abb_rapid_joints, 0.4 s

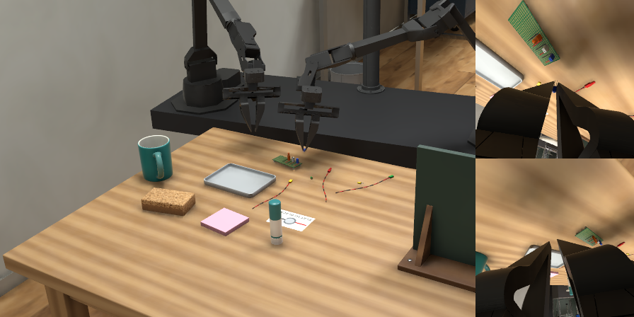R joints 52 11 107 -20 37 31, 379 -124 75, 43 22 -87, -56 83 -6, 10. L joints 60 37 68 -28 67 94, 414 36 60, 46 7 -89, -39 91 -13, 5. Camera 1861 679 791, -78 -45 -43, -47 88 -7
T_ROB_R: MoveAbsJ [52.5,10.8,107.2,-19.8,37.1,31.0], vmax, fine, tool0;
T_ROB_R: g_MoveTo 9.6;
T_ROB_L: MoveAbsJ [59.8,36.7,67.5,-27.7,67.3,93.9], vmax, fine, tool0;
T_ROB_L: g_MoveTo 4.6;

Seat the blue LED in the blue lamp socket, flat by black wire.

T_ROB_R: MoveAbsJ [52.4,10.7,107.3,-19.6,37.1,30.8], vmax, fine, tool0;
T_ROB_L: MoveAbsJ [65.2,29.9,86.8,-57.8,49.6,99.2], vmax, fine, tool0;
T_ROB_L: g_MoveTo 0.0;
